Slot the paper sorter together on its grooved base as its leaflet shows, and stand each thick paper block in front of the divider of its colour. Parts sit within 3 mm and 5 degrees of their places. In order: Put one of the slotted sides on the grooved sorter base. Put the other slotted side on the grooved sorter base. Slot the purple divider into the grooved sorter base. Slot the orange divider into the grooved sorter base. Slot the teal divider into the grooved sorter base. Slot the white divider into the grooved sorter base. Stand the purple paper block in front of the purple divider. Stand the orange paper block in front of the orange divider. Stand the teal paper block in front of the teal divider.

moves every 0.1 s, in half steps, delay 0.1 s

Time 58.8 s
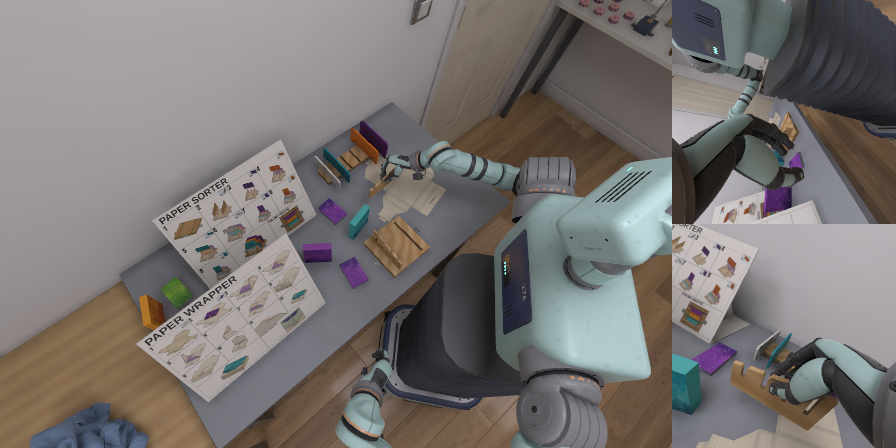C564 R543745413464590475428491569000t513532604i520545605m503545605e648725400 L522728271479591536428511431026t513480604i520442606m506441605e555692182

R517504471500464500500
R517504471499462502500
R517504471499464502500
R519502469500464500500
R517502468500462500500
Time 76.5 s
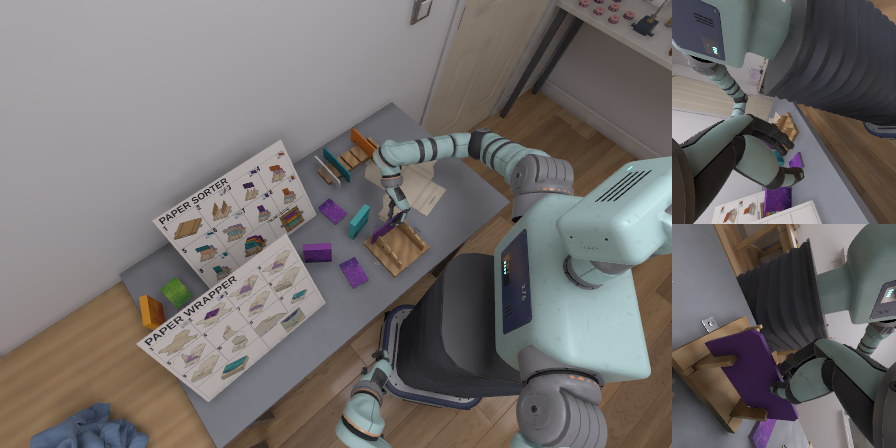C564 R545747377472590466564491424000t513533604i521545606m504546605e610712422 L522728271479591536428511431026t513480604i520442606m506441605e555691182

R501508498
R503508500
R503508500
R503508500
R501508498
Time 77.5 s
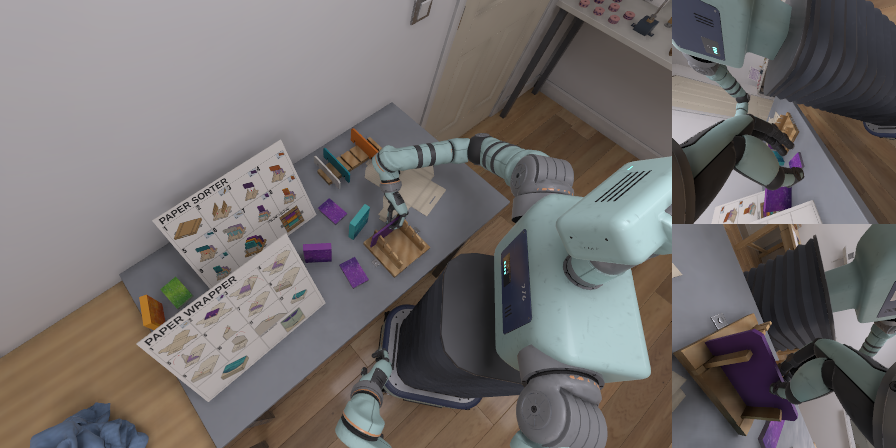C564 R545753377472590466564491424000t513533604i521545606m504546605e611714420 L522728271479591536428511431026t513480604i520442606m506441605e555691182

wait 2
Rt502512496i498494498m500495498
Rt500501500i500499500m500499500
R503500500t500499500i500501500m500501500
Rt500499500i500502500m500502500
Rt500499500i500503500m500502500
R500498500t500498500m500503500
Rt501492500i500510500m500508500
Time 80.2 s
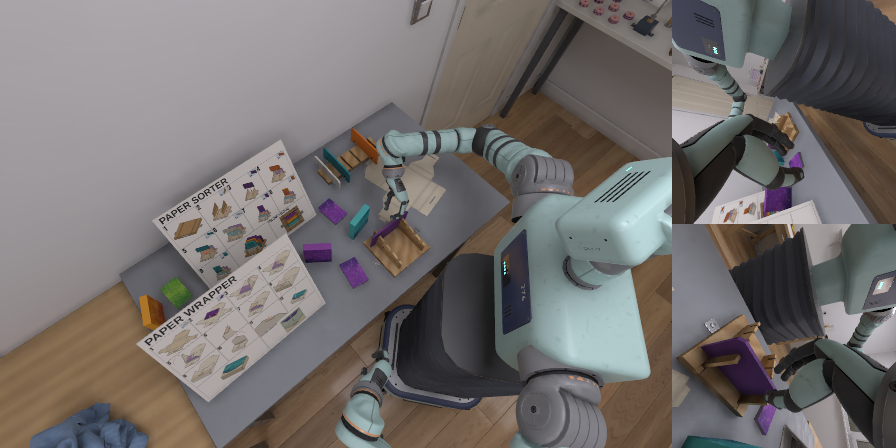C564 R543742387467590472548491413023t513521605i520557606m505557605e617708425 L522728271479591536428511431026t513480604i520442606m506441605e555691182

R482508599500554500500e535506494
R480508598502554501500
R480508598502554501500
R479506600502554501500
R480506598502556501500
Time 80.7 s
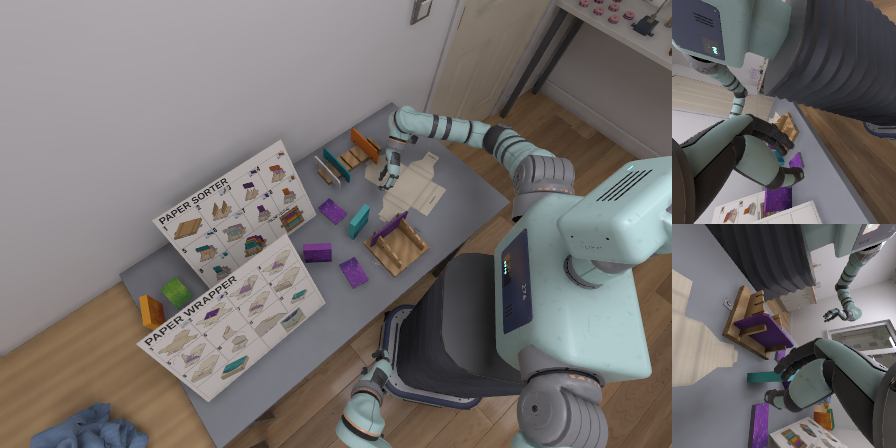C564 R538745416457590492499491400023t513521605i520557606m505557605e624709424 L522728271479591536428511431026t513480604i520442606m506441605e555691182

R480508598502556501500
R480508598502554501500
R479506597503554500500
R477506599503556500500
R478506594502552501500
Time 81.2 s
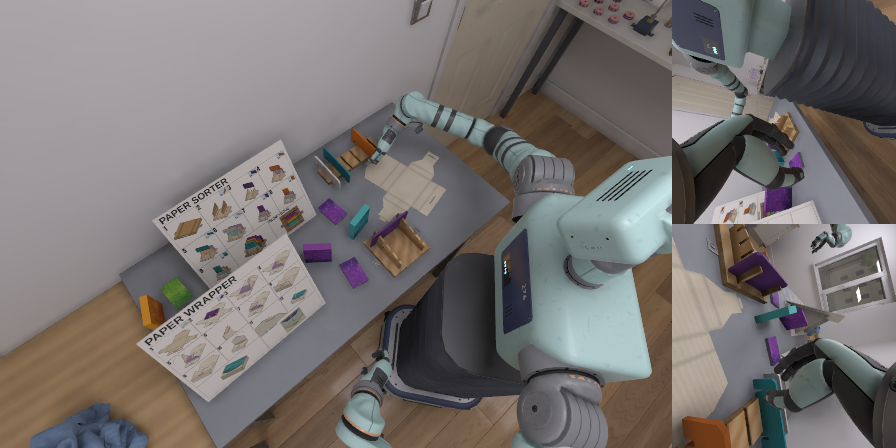C564 R533747444459590514450491414023t513521605i520557606m505557605e622709423 L522728271479591536428511431026t513480604i520442606m506441605e555691183

R481504584503546502500
R485506566503540500500
R489510544503528500500
R494512528503518500500
R497514513
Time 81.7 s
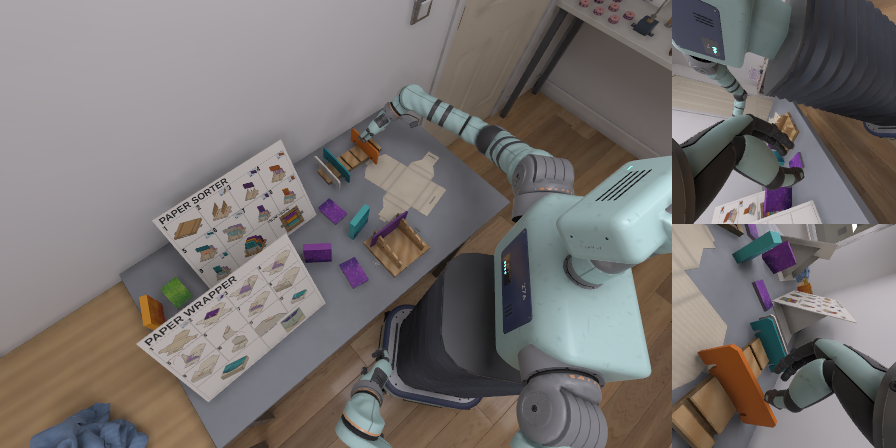C564 R529750464466590528423491436023t513521605i520557606m505557605e617710424 L522728271479591536428511431026t513480604i520442606m506441605e555691182

R500512503502504501500
R500506500
R501502498
hold
hold
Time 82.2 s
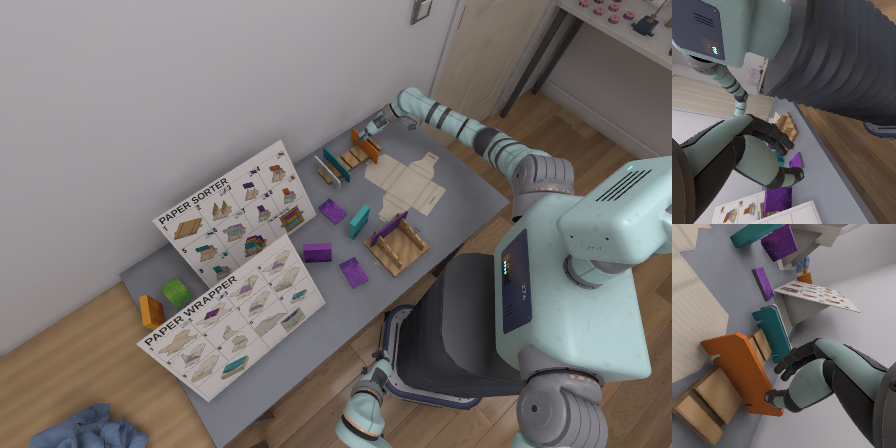C564 R529753465467589530421491439023t513521605i520557606m505557605e616711423 L522728271479591536428511431026t513480604i520442606m506441605e555691182

hold
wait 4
R500508497t500507500i500494500m500495500
R498520496
R500520497i500494500m500495500
R501514498t500506500i500494500m500495500
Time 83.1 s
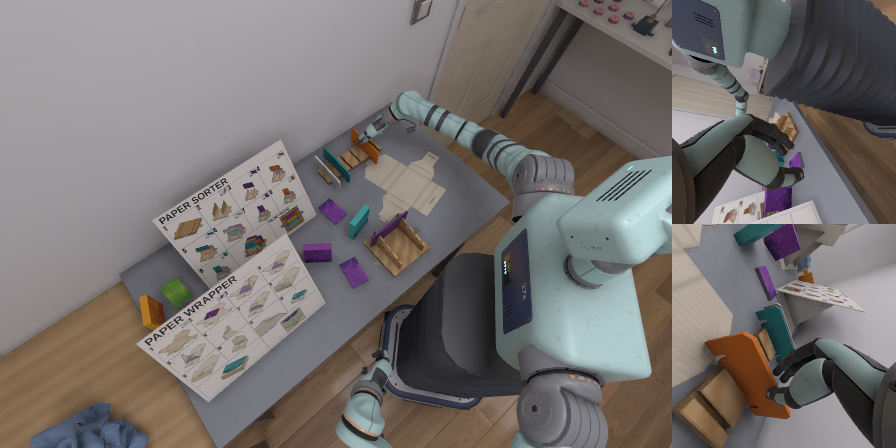C564 R528757465467590530421491439012t513527605i520552606m505552605e615712422 L522728271479591536428511431026t513480604i520442606m506441605e555691182

R501508498500500500500t500505500i500494500m500495500
R501502498t500505500i500494500m500495500
Rt500506500i500493500m500494500
Rt500502499i500498499m500498499
Rt501510497i498495498m500496498
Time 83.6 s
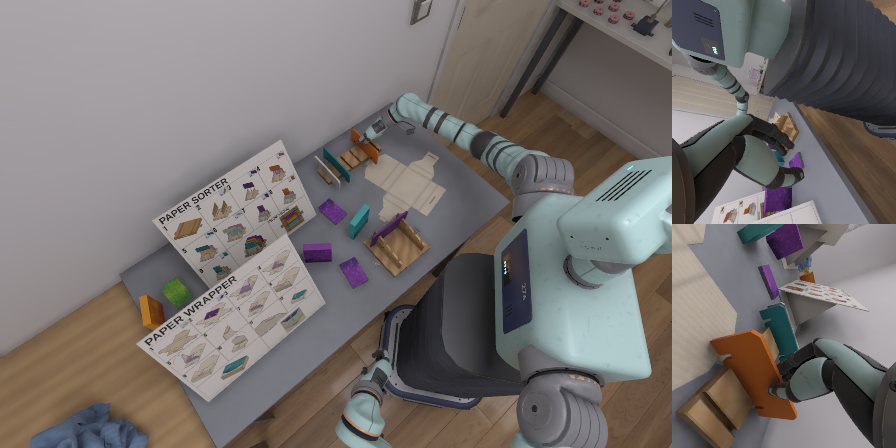C564 R528758465467590530421491439003t513531606i521546606m506547606e614713421 L522728271479591536428511431026t513480604i520442606m506441605e555691182

Rt502518492i497492496m499494496
R501498498t503524489i497489495m499491495
R501498498t502522490
Ri497488495m499490495
hold
hold
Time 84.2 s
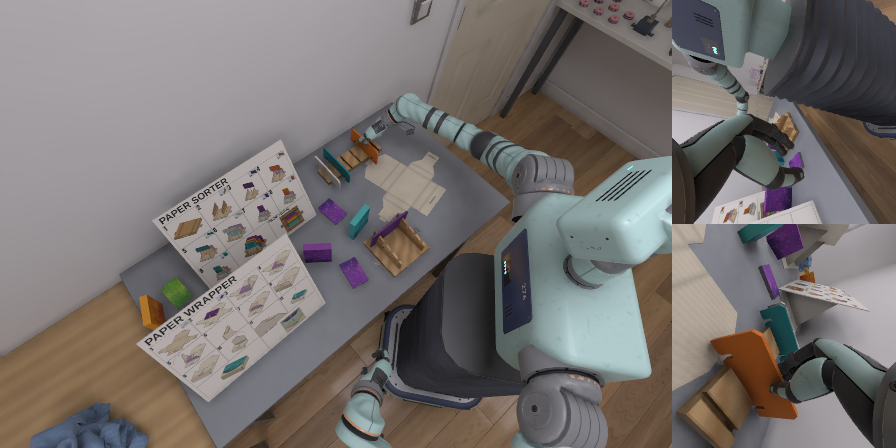C564 R528758465467590530421491439001t513533604i519546606m505547605e614713421 L522728271479591536428511431026t513480604i520442606m506441605e555691182

Rt504521491
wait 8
R501480498
R504462495500498500500
R507442480500490500500
R512432461500480500500
R518446443500472500500
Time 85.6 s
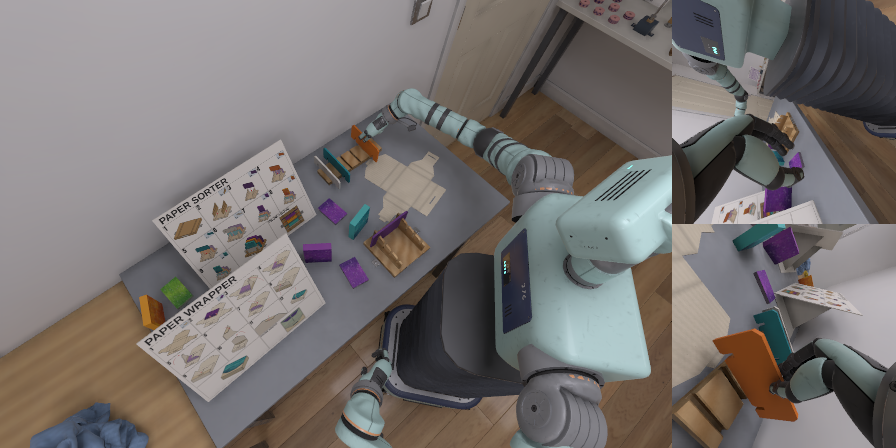C564 R529749462466590528425492435001t513533605i519546606m505546605e619709424 L522728271479591536428511431026t513480604i520442606m506441605e555691182

R521464430500466500500
R522472426497462500500
R521476423497462500500
R521478423500462500500
R522478426500462500500
